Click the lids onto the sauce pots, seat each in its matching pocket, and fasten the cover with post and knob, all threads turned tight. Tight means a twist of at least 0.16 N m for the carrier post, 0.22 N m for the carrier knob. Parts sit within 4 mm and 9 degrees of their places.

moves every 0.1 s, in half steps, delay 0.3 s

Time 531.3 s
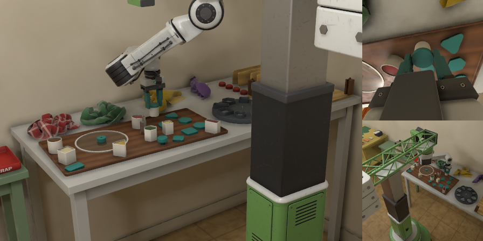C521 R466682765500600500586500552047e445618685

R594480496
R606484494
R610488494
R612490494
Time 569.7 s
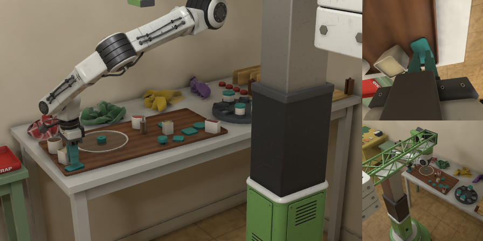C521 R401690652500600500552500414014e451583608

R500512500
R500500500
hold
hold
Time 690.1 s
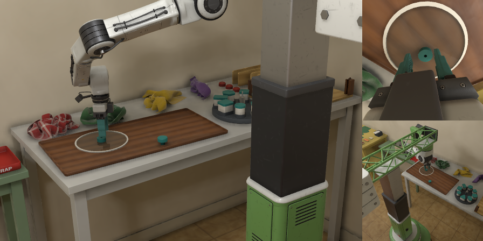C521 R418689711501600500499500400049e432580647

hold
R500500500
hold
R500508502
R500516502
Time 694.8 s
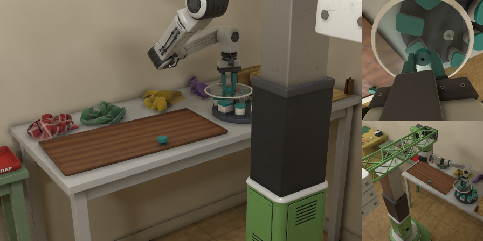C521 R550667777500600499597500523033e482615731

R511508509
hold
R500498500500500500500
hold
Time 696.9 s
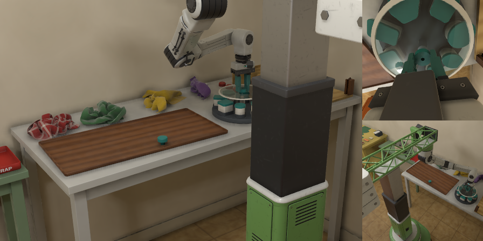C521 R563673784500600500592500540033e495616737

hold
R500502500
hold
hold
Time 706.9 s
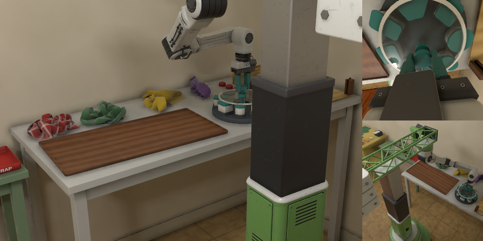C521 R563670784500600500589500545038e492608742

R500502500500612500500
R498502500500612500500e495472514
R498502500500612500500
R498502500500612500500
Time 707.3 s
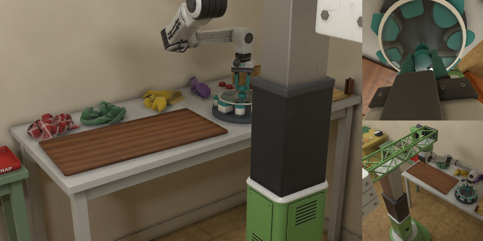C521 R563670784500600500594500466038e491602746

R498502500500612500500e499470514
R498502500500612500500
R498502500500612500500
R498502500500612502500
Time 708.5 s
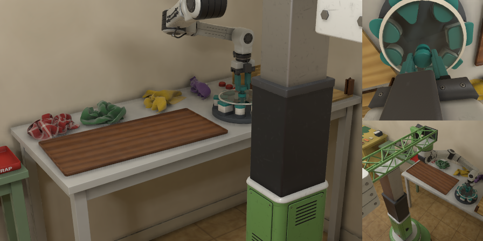C521 R563671784500600499406500466038e491587753

R500502502500526500500
hold
hold
R498502502502500500510
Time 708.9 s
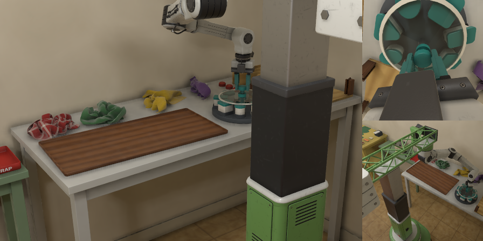C521 R563671784500600500406500533038e491584754

R498502502502500500507
hold
hold
R502498498500492500500
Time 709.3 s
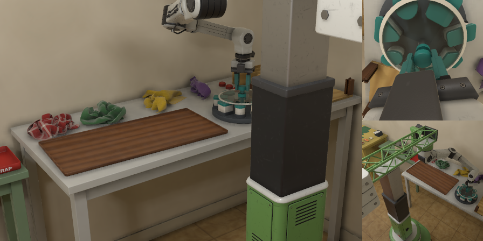C521 R563671784500600500407500536038e492584754

R502498498500454500500
R500500500500414500500e498510496
R500500500500394500500
R502498500500390500500
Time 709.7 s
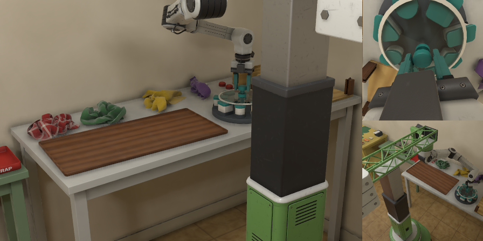C521 R563671784500600500405500530045e491584754

R500498498500390500500e499516494
R500500500500390500500
R500500500500390500500
R500500500500388500500e499520492
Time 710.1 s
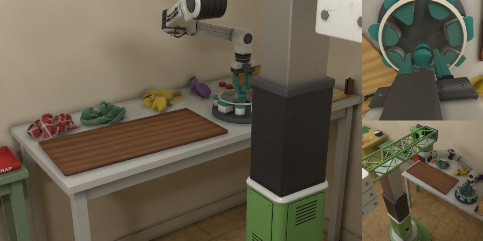C521 R563671784500600500410500456045e491587753

R500500500500388500500
R500498500500390500500
R500500498500390500500e501520492
R500500500500390500500
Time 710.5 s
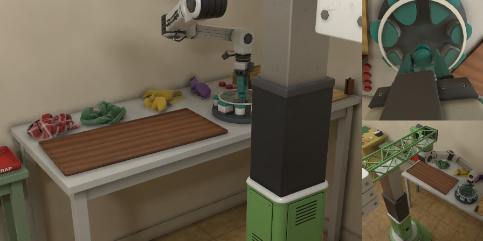C521 R563671784500600500469500405045e490591751

R500500500500390500500
R500500500500390500500e503524488
R500500500500390500500
R500498500500388500500
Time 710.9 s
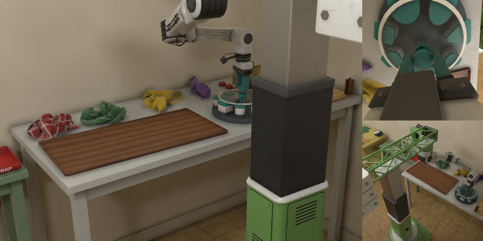C521 R563671784500600500547500412045e490596749

R500500498500388500500e505528486
R500500500500390500500
R500498500500390500500
R500500498500390500500e509528485
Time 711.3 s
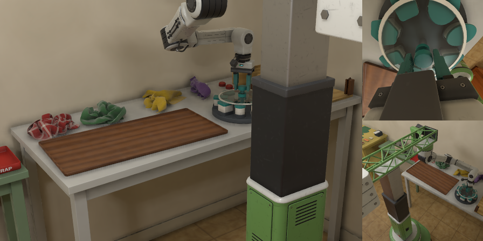C521 R563671784500600500596500473045e491602745

R502500500500390500500
R502500500500390500500
R500500498500390500500e510530481
R500500500500390500500
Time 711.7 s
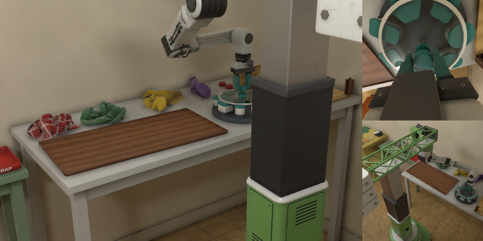C521 R563671784500600500586500550045e492608742

R500498500500390500500
R500500500500396500482e514528481
R500500500500432500500
R500500500500472500500
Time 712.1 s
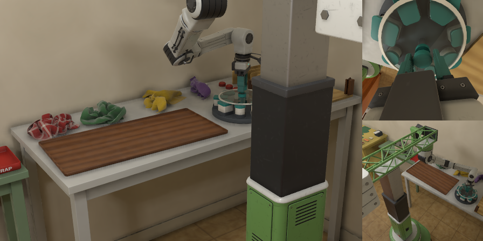C521 R563671784500600500524500597045e494614738

hold
hold
hold
R500498500502508500500
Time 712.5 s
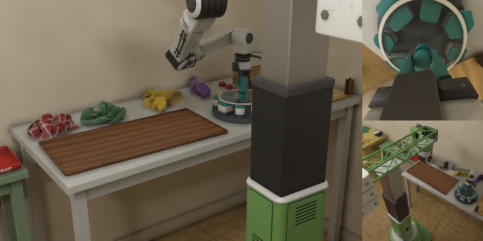C521 R563671784500600500483501599039e496618735

R500498500502546500500
R500498502500586500500
R500498502500606500500e484466524
R500498500502610500500
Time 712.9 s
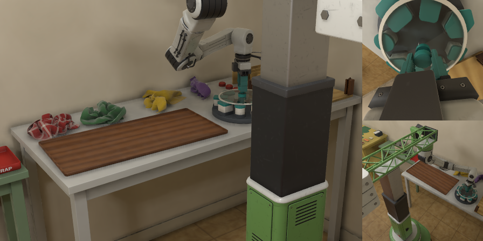C521 R563671784500600500489500599038e496618735

R500498500502610500500
R500498500500610500500e488464523
R500498500500612500500
R500498500502612500500
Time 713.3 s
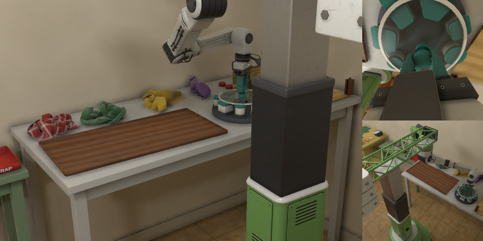C521 R563671784500600500552500586038e493613739

R500498500502610500500e491468517
R500498500500610500500
R500498500500612500500
R500498500500612500500e495470516
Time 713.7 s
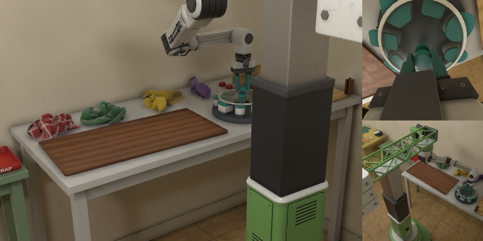C521 R563671784500600500599500512038e492606743

R498498500500610500500
R498498500500610500500
R498498500500610500500e499472514
R498498500500610500500
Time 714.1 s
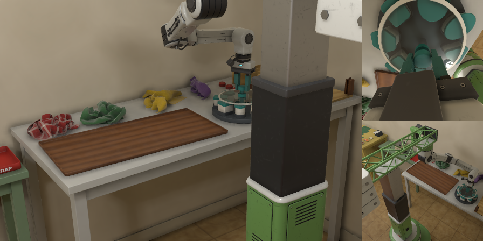C521 R563671784500600500577500436038e491600747

R498498500500610500500
R498498500500612500500e501474512
R498498500500612502500
R498498500500610502500
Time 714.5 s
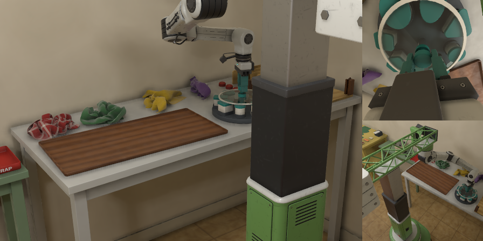C521 R563671784500600500518500402038e490594749

R498498502500610502500
R498498502500612500500e503476510
R498498502500612500500
R498498502500610502500
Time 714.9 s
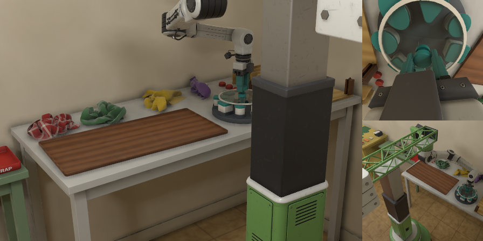C521 R563671784500600500434500425038e491590751

R498498502502610502500e505480510
R498498502502604500500
R498498502500566500500
R498498502500526502500
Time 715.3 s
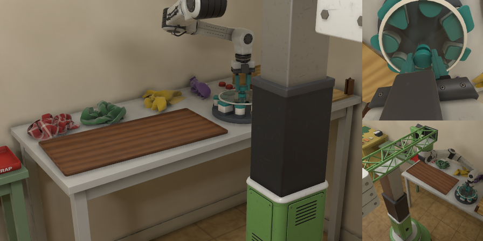C521 R563671784500600500400500496038e491586753

hold
hold
R500498502502498500510
R500498502502498500507
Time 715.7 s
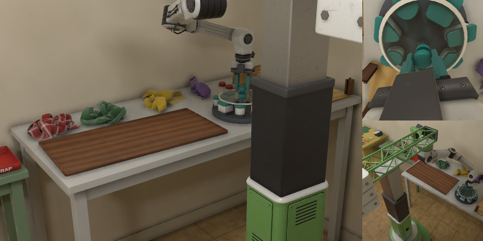C521 R563671784500600500407500536038e492584754

hold
hold
R500498500
hold
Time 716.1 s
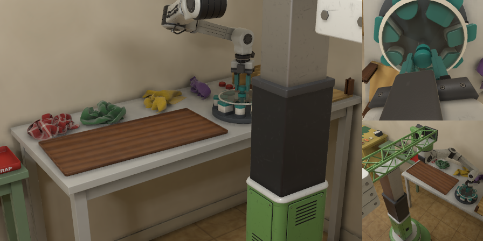C521 R563671784500600500407501536038e491584754

R500498500500492500500
R500498500500456500500
R500500500500416500500e498508496
R500500498500394500500
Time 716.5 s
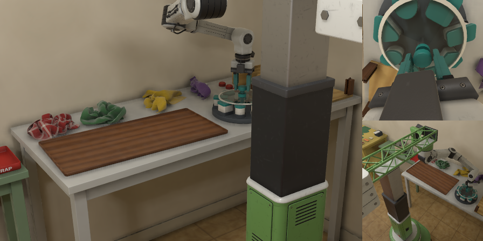C521 R563671784500600500406500535045e491584754

R500500500500390500500
R502500498500388500500e499516494
R500500500500388500500
R500500500500390500500
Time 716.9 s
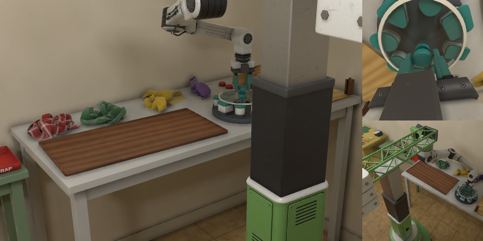C521 R563671784500600500403500475045e491586753

R498500500500390500500e499520492
R500498500500390500500
R500498500500390500500
R502500500500390500500e501520492
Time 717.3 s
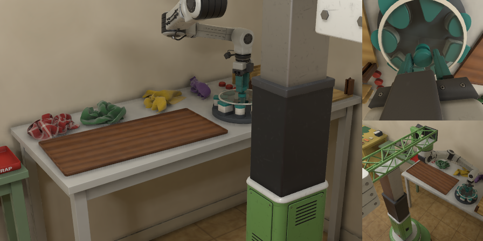C521 R563671784500600500451500413045e490590751

R502500500500390500500
R500500498500390500500
R500500498500388500500e501524488
R500498500500388500500
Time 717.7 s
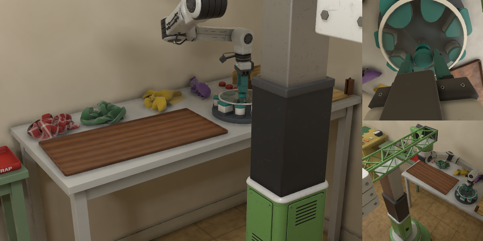C521 R563671784500600500528500404045e490594749

R500498500500390500500
R500500500500390500500e503526486
R500500500500390500500
R500500500500390500500
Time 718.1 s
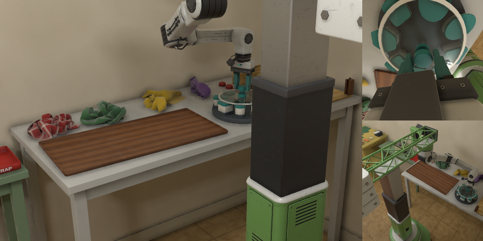C521 R563671784500600500589500454045e490599747

R500500498500390500500e507530483
R500498500500390500500
R500498500500390500500
R502500500500390500500e512530481
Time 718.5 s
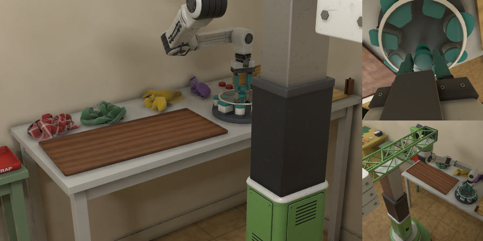C521 R563671784500600500595500532045e491606743

R502500500500390500500
R500500500500388500500e512528481
R500500498500396500482
R500500500500434502500
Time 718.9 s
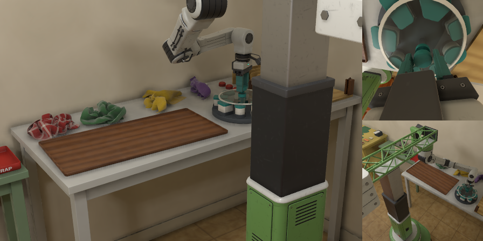C521 R563671784500600500543500590045e493612739

R500500500500474502500
R500498500502494500500
R500500500
hold
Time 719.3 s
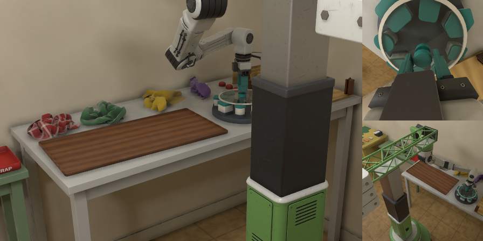C521 R563671784500600500484500599044e496618736

R500500502500508500500
R500500500500546500500
R500500500502586500500e486472519
R500500500500606500500
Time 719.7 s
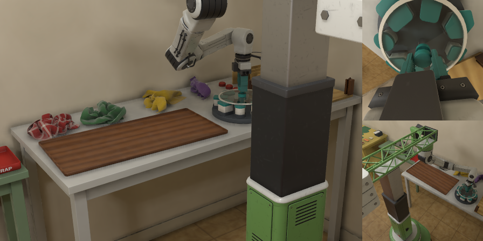C521 R563671784500600500484500599038e496618735

R500500500500610500500
R500500500500610500500e488468521
R500500500500612500500
R500500500500612500500
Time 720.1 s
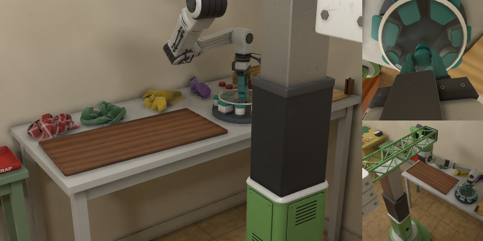C521 R563671784500600500543500590038e494613738

R500500500500610500500e492466519
R500498500500610500500
R500498500500610500500
R500498500500612500500e495470516
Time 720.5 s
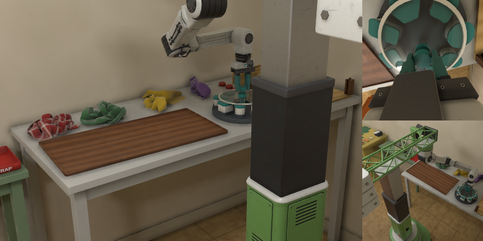C521 R563671784500600500595500531038e492607742

R500498500500612500500
R498498500500610500500
R498498500500610500500e497472514
R498498500500610500500
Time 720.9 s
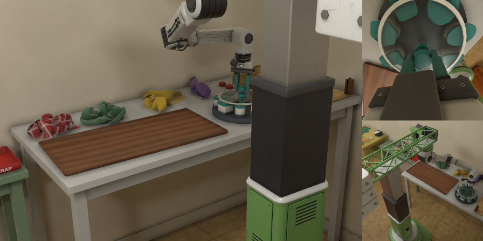C521 R563671784500600500588500453038e491601746

R498498500500612500500
R498498500500612500500e501474512
R498498500500610500500
R498498500500610500500
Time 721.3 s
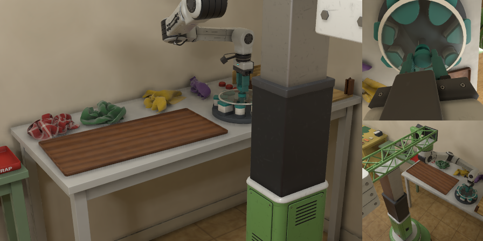C521 R563671784500600500528500404038e490595749

R498498500500610500500e503476512
R498498500500612502500
R498498500500612502500
R498498502500610500500e505480510
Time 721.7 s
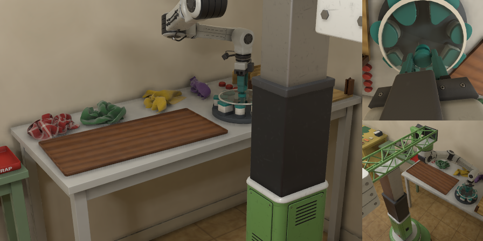C521 R563671784500600500450500413038e490591751

R498498502500610500500
R498498502502612500500
R498498502502604500500e505482508
R500498502502566500500
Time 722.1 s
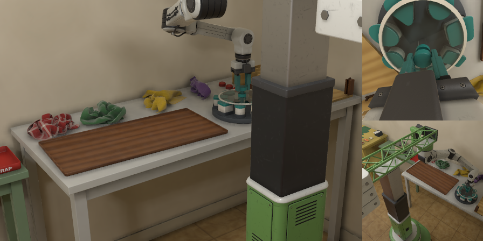C521 R563671784500600499403500476038e491586753

R500498502502526500500
hold
hold
R498498502500498500510
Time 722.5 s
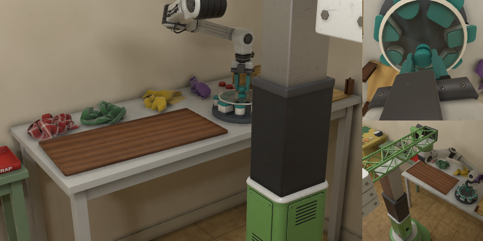C521 R563671784500600500406500534038e492583754

R498498502500498500507
hold
R500498500502500500500
R502498498502492500500
R502500500500456500500
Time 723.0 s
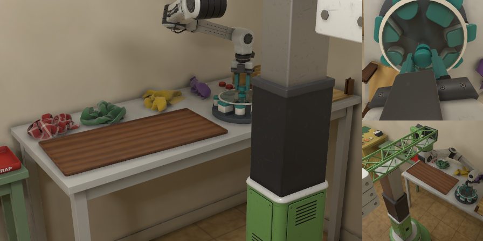C521 R563671784500600499406500535039e492583754

R500500500500414500500
R500500500500394500500e497514494
R500498498500390500500
R500500498500390500500
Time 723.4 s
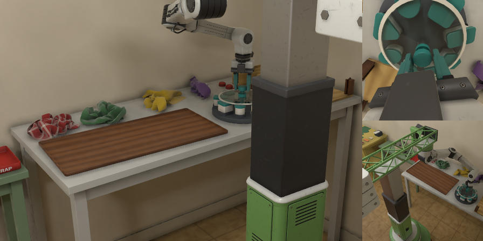C521 R563671784500600500403500523045e492584754

R500500498500390500500e497516494
R500500500500390500500
R500498502500388500500
R500500500500388500500e501520492
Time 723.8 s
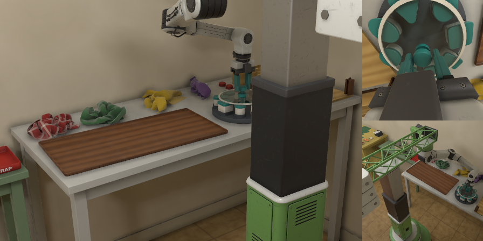C521 R563671784500600500415500448045e491588752

R500500498500390500500
R500500500500390500500
R500500498500390500500e501522490
R500498500500390500500
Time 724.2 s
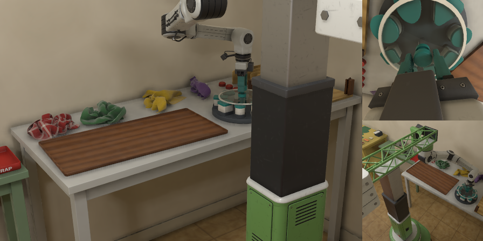C521 R563671784500600500479500402045e490592751

R500498500500390500500
R500500500500390500500e503524490
R500500500500390500500
R502500500500388500500
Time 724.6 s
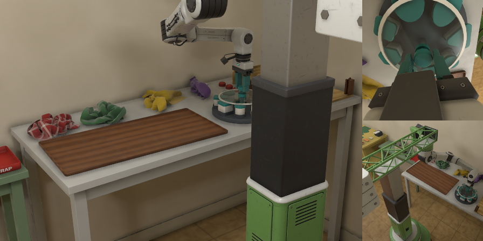C521 R563671784500600500556500417045e490596748

R500500500500388500500e505526486
R500500500500390500500
R500500500500390500500
R502500498500390500500e509530483
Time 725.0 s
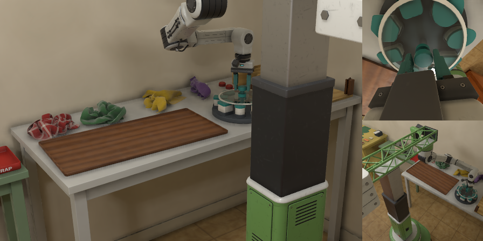C521 R563671784500600500598500483045e491602745

R500498498500390500500
R500498500500390500500
R500500500500390500500e512530481
R502500500500390500500
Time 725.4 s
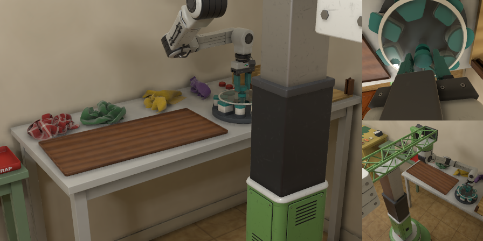C521 R563671784500600500581500559045e492608742

R500500500500396500482e513526483
R500500500500432500500
hold
R500498500500496500500
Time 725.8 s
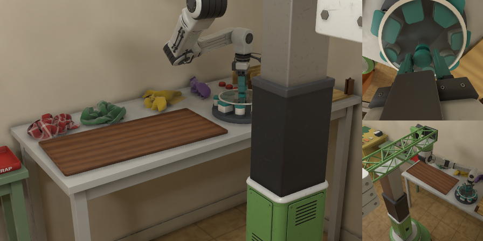C521 R563671784500600500514500599045e495615737

hold
hold
R500498500502506500500
R500498500502544500500
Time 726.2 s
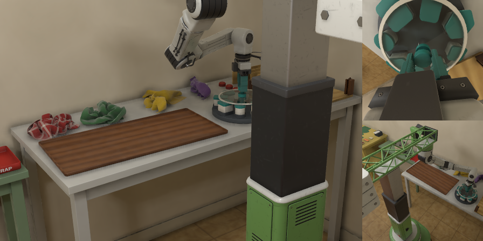C521 R563671784500600499484501599038e496617736

R500498502500586500500
R500498502500608500500e486466523
R500498500502610500500
R500498500502610500500e486464523
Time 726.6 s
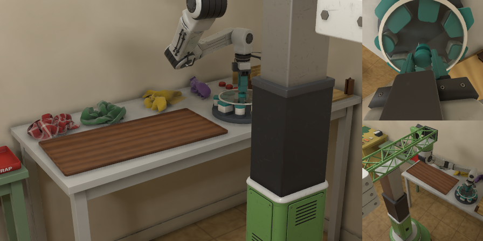C521 R563671784500600500496500600038e495616736

R500498500502612500500
R500498500502612500500
R500498500502610500500e492468519
R500498500500610500500
